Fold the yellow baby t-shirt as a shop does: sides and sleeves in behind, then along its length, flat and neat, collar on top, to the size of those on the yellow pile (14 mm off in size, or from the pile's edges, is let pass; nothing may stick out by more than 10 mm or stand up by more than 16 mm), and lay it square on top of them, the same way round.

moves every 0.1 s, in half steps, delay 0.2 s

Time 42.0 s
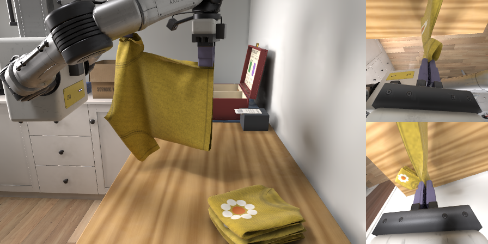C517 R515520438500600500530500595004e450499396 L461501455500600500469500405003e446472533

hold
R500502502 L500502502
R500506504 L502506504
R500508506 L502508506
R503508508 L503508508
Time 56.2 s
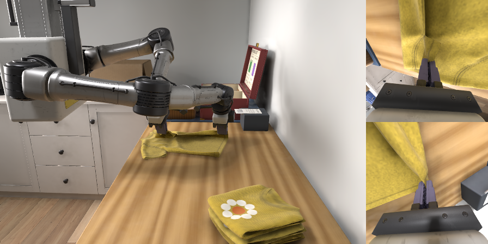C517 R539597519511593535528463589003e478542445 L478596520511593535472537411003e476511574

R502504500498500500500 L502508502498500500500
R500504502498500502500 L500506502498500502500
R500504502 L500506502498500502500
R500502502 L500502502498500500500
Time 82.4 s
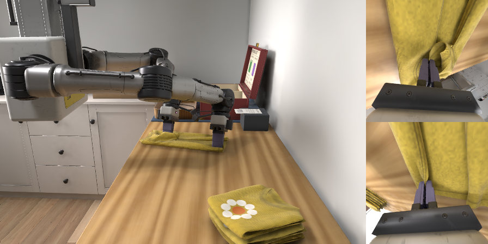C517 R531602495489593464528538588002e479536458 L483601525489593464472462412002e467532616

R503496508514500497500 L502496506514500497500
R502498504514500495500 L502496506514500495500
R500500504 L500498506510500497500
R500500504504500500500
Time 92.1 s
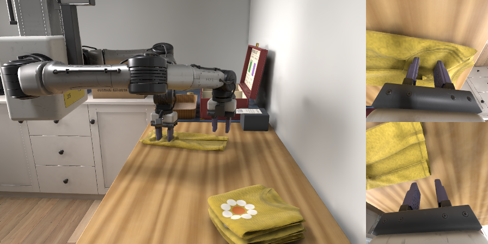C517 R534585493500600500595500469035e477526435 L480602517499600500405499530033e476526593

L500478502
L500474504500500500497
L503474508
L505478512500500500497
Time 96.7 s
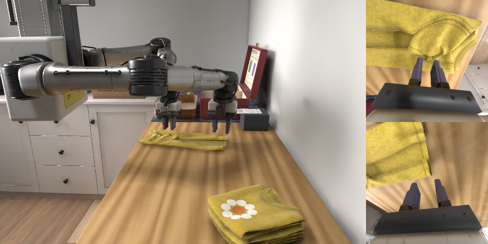C517 R533586492496600501595504469035e477527436 L486592525500600500405500530026e473519602

R500502498 L580470501
R500502498500500504500 L586476500500500500503
R500504498500500504500 L584486498e508500471
L578496499500500502500
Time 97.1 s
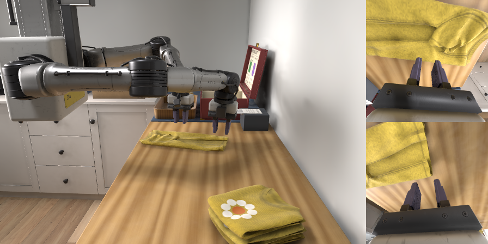C517 R533586492494600502595506470032e477528436 L501586526499600500405499530029e473518599

R500504500502500504500 L572500495502500502500
L568502493502500504500
R500502500500500504500 L564502492
R500502500 L558504492500500504500
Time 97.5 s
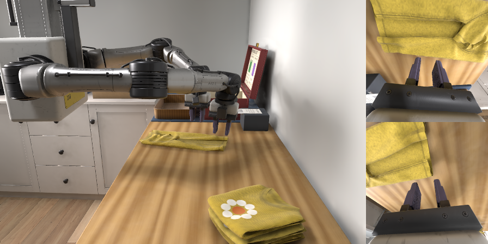C517 R533587492491600503595509470032e477529437 L517585525497600501405497530029e475521592

R500502500500500502500 L550506493
L546506493502500502500e505510458
R498502498502500502500 L538506493e505506460
L534504492
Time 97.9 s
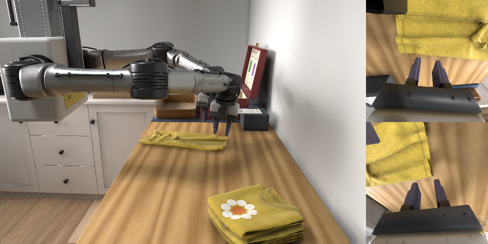C517 R533587492490599503595511470032e477529438 L528586523494600502405494530029e477525583

R500502500500500502500 L526506494500500500500
R500500502500500502497 L520504497500500502500
L516504499
L514504497
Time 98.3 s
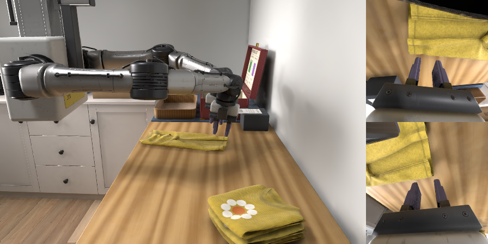C517 R533588492488599504595512470032e477530438 L534587522493600502405493530029e478527576

L508502497
hold
hold
hold
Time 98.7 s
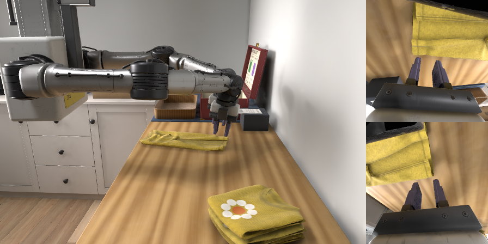C517 R533587492488599504594512470029e477530438 L535588522493600502405493530029e478528574

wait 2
R500500504 L500500504 B500500499
R503500514500498500500 L501500514500498500500 B500500495
R504500526500494500500 L500500524500496500500 B500500490
R504500534500494500500e506498532 L498500532500494500500 B500500485
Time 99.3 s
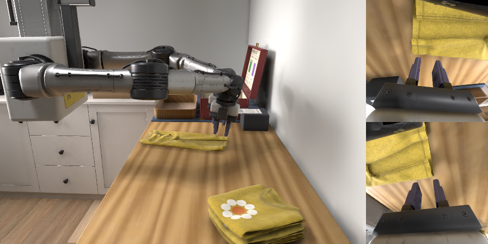C517 R533587492488599504594512470029e477530438 L536588522493600502405493530029e478528575

R503500536500494500500 L497500538500492500500 B500500482
R504500538500492500500 L498500538500492500500 B500500482
R504502534 L498500534500494500500 B500500484
R503500526500496500500 L497500525500496500500 B500500488
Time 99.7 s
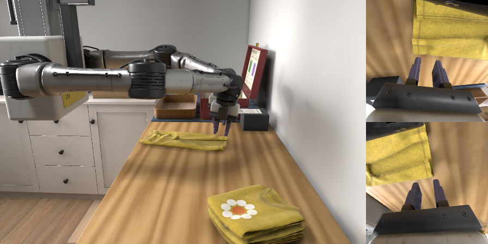C517 R533587492488599504595512470029e475530441 L536588522493600502405493530029e481527577

R502500514 L500500514
hold
hold
hold
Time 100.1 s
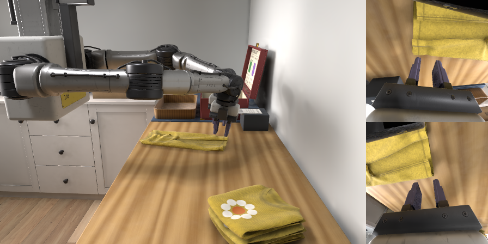C517 R533587492488599504594513470029e474531442 L536588522493600502405493530029e482526578

hold
hold
R500502500 L502502500
R500506502 L504506497
R500510502 L508510497500500502500
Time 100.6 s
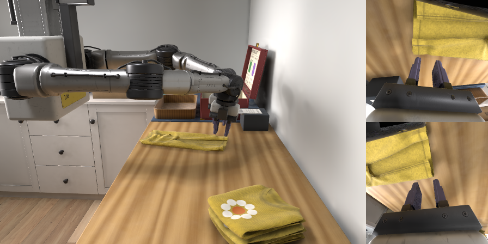C517 R533588492488599504594512470029e474531442 L536588522493600502405493530029e482527578

R500514502500500502500 L509514495501500504500
R502518500 L511518492501500504500
R502520502500500502500 L513522492503500504500
R502524502500500502500 L515524492503500504500
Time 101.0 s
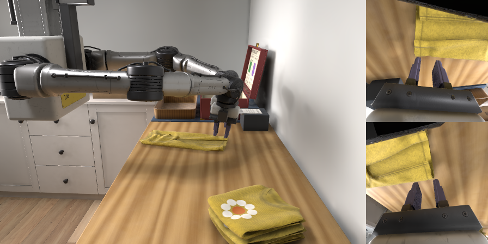C517 R533590493487599504594513470029e474533443 L538590521491600502405491530029e482529574

R503528504501500504500 L517526490503500506500
R502530502 L515528492501500508500
R500528502502500502500 L513528494501500508500
R500526500502500502500 L510528497503500506500
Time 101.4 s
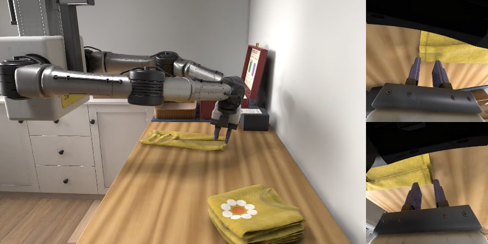C517 R534596493485599504594516470029e474536446 L541596519487599504406486530029e482535564

R500524500500500502500 L503526495503500504500
R500520500 L502522500
R500518502 L500518502
R500514502 L500514502
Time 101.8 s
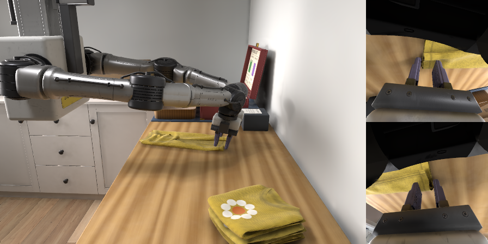C517 R534601493484599505594517470029e474540448 L542601518483598505406483530029e480540556

R500512500 L500510500
R500508500 L500508498
R500506500 L500506498
hold
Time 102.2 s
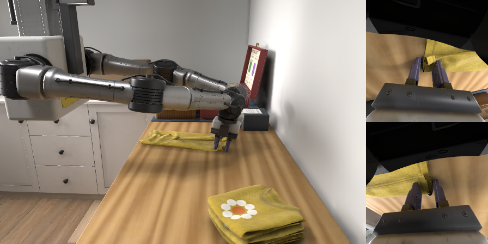C517 R534603493484599505594517470029e474541448 L542603519483598505406483530028e480541556

R500506500 L500506500
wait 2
R500506500500500502496 L500506500500500500497
hold
R498506500500500500492 L498506500500500500493
hold
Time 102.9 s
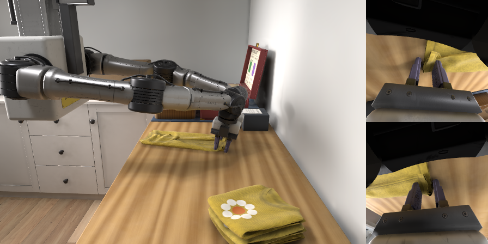C517 R534603493484599505594517470028e474541449 L542603519484599505406483530028e480541556

R496504501500500500488 L494504501500500502494
R492504503 L492504501
R490502503500500502494 L490502501500500500496
R492502503
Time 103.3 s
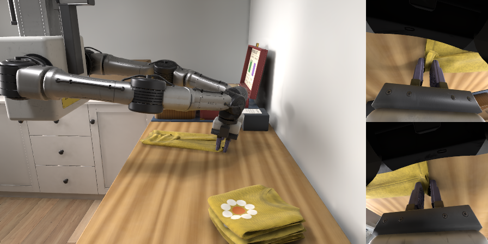C517 R534604493484599505594517470017e474542448 L542604519483598505406483530015e480542556

R494502501500500500497 L494502503500500500497
R494502501 L494502503
R494502501500500500497 L494502503500500500497
R492502501 L492502503
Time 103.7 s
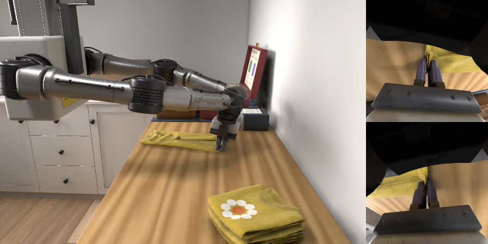C517 R533604494484599505594517470007e474541447 L541604519483598505406483530009e481541559

R492502501
L494504503
R496502501 L494504501
R496502501500500500490
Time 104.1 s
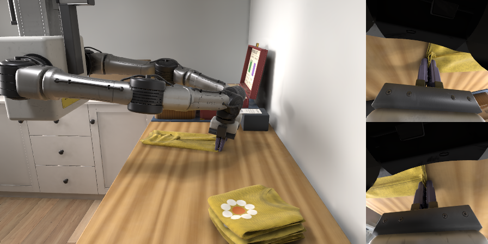C517 R532603494484599505594517470004e473541446 L540603519484599505406483530005e481540561

hold
hold
hold
hold
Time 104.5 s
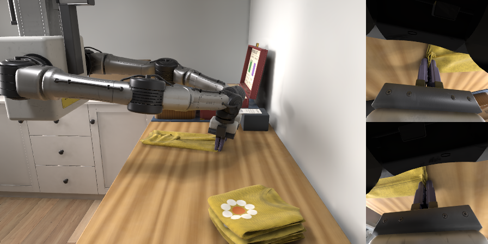C517 R532603494484599505594517470004e473541446 L540603519484599505406483530005e481540562

R498500498 L496500501
R498496500 L496496501
R498492500e500488498 L498494500
R498490500 L500492500500500498500
R500490500500500498500 L500490500
R500490500 L498488502
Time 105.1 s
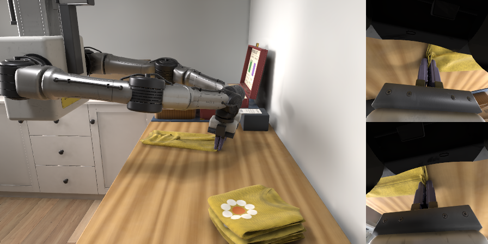C517 R531602494484599505594517470004e474539445 L539602519484599505406483530005e481539563

R498488500498500498500 L498488502
R498486500 L498486502500500498500e503482510
R498486500500500498500 L498486500
R498484500 L496484501498500498500
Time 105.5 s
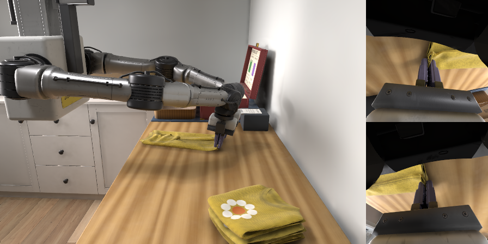C517 R531600494485599504594515470004e474538444 L539600520485599505406484530005e482537565

R496484501500500498500 L496484501498500498500
R494482501500500498500 L496480501499500496500
R494480503499500496500 L494480501499500496500
R492478503497500496500 L492480501
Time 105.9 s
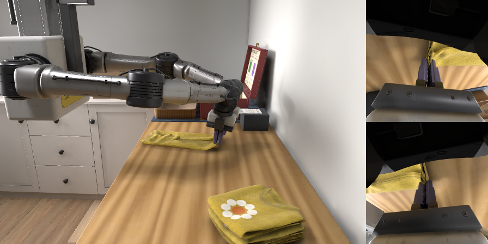C517 R530596494487599504594514470004e474536442 L538596520487599504406486530005e482534568

R490476503497500496500 L490478503497500496500
R486476502499500496500 L488474504
R484476502499500494500 L484474504499500494500
R484474504497500494500 L482474505499500494500
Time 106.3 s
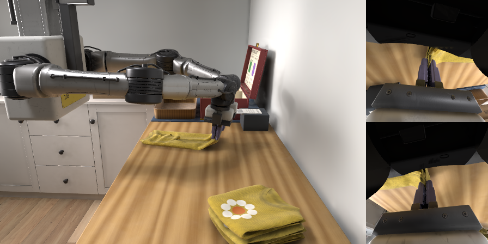C517 R528591495490599503595511470003e473532439 L536591520490599503405489530004e482530573

R481474507497500496500 L481474507497500494500
R479474507499500496500e496470484 L479474507497500496500
R477472505499500496500e495470482 L477474505499500496500e494474531
R475472506497500496500 L473472506499500496500e494470531
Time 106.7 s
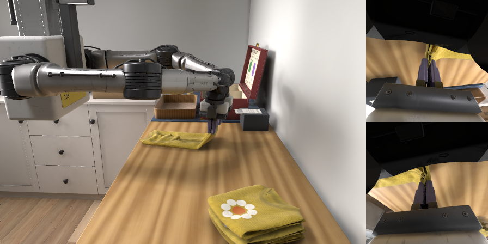C517 R524586496494600502595506470003e473527436 L532586522494600502405494530004e482526581

R471472508499500494500 L471472508497500496500e493470535
R469476508499500494500 L469474510497500496500
R465476509499500496500 L467476509499500496500
R465478509497500496500 L465478509499500494500
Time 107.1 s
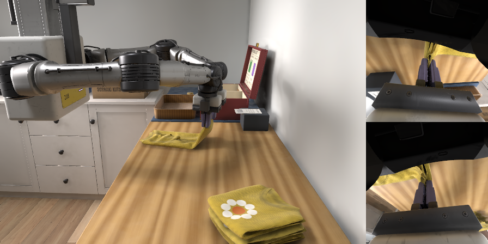C517 R518580498498600501595502470003e471522432 L526580523497600501405497530004e480520588

R463482509497500494500 L463482509497500494500
R461484512497500492500 L461484510497500494500
R459488512497500492500 L459488512497500494500
R459488510497500494500 L457488512497500492500e487480534
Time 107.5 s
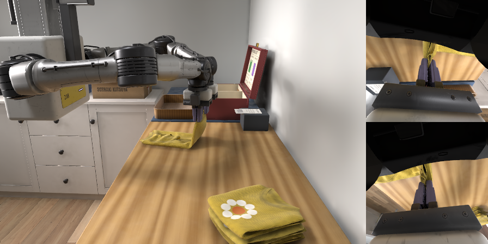C517 R511576500502600499595498470003e470519429 L519576525502600499405502530004e478516595

R457490510499500494500 L457490512497500492500
R455490512499500492500e495478495 L457492510497500492500
R455494512497500492500 L455494510499500492500
R455498512497500492500 L455498512499500492500
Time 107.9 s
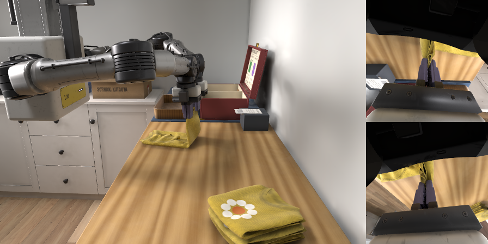C517 R502574502507600498595492470003e469515428 L510574527508600497405508530004e475513603

R457502512497500490500 L456502514497500492500
R457504510497500490500 L457504512497500492500
R457508510497500490500 L457508510497500490500
R457510510497500490500 L459510510497500490500
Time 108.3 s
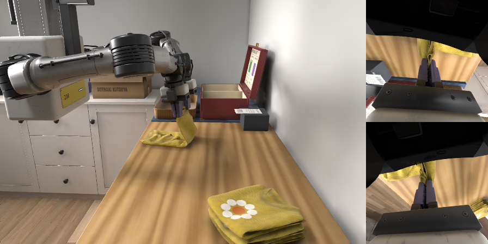C517 R492574505514599496594485470003e469513428 L500574530514599495406515530004e473511609

R459512512497500490500 L459512512497500490500
R461512512497500490500e503490518 L461512512497500490500e490496518
R463514511497500490500 L463514509497500492500
R465514509497500492500 L467514509499500492500
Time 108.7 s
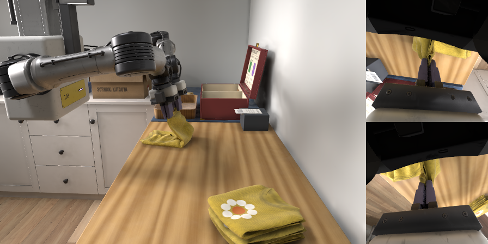C517 R484576507521598493593478470003e470511431 L492576532521597493407522529004e470512614

R467518507497500492500 L467518509499500492500
R469520508497500492500 L469520508497500492500
R471522508497500492500 L471524508497500494500
R475524508497500492500 L473524508497500494500
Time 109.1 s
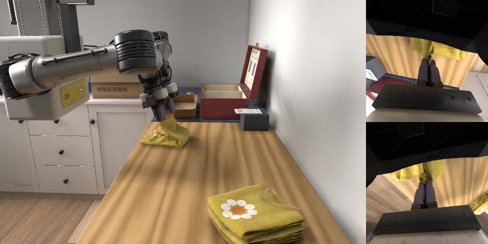C517 R477580509527596491591472471003e471512435 L485580534527596491409528529004e469513617

R477524505499500494500 L477522505499500494500
R479522505499500494500 L479522505499500494500
R482520505499500494500 L482522505499500494500
R484520504497500496500 L484520504497500496500
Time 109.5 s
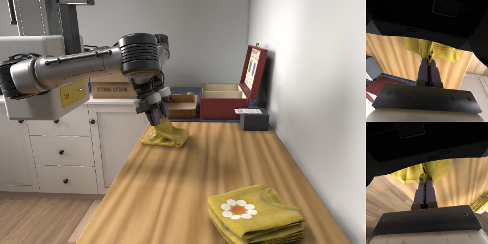C517 R472585510531595490590467471003e472514439 L480585535531595490410532529004e469517618

R486520504498500498500 L486518504
R488518504500500498500 L488518504500500498500
R490516503499500496500 L490518503
R490516501 L490518501500500498500
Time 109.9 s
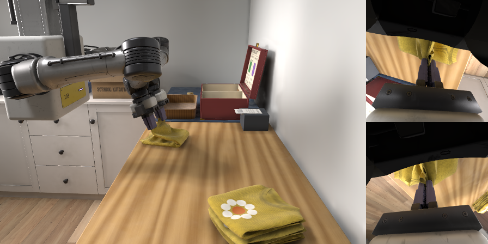C517 R469589511533594489589465471003e473517442 L477589536533594489411535528004e469520619

R490516503 L492516501
R492514503e501504510 L492514501500500498500
R494512501500500498500 L494512501
R496512501 L494512501500500498500
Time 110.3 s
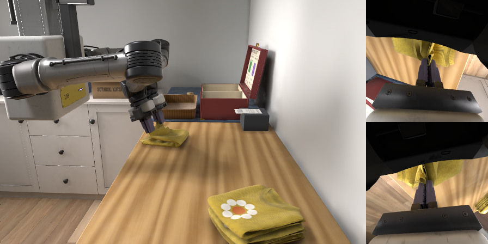C517 R467592512534593489589464472003e473518444 L475592537534593489411536528004e470523618

R496512501 L496510501
R496510501 L496510503
R496508501500500498500 L496510503
R496508501 L496510501
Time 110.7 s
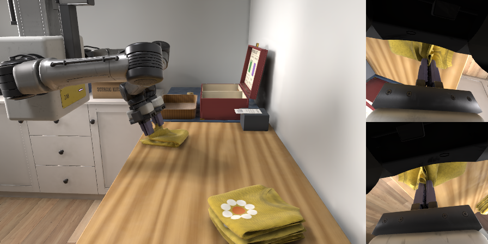C517 R466595512535593489589463472003e474520445 L474594537535593489411537528004e470525618

R498508502 L496508501500500498500e502500500
R498508500 L498506500
hold
L500502500
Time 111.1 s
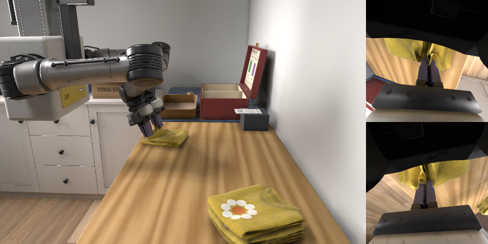C517 R465596512536593489588463472003e474521446 L473596537536593489412538528004e470525618

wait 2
R500502500 L500502500
R500504500 L500504500
R498510500 L498510500
R498514500 L498514500
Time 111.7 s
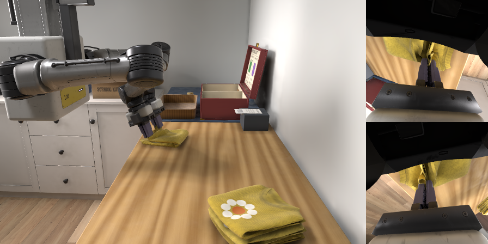C517 R465597512536593489588463472003e474521446 L473597537536593489412537528004e470526618

R498516500 L498514500
R500514500 L498514500
R500510500 L498512500
R498506500500500500513 L498508500500502502512
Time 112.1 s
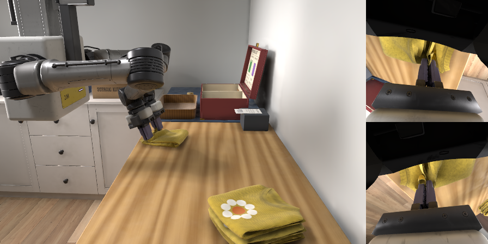C517 R465599512536593489588463472003e474524447 L473599537536593489412537528004e470528618

R496502503501500504500 L498502500501502504500
R494500503501500508500 L496500503501500508500
R494498501503500510500 L494498503503498510500
R494498501504500512500 L492498501504500512500
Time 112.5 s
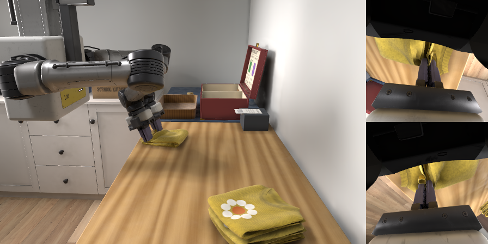C517 R464600512534593489589464472010e474525447 L473600537534593489411536529005e470528618

R494498501503500510500 L494500501503500510500
R496500503
R494500503500500502500 L496500503500500502500
R494500501501500504500 L494500501500500502500
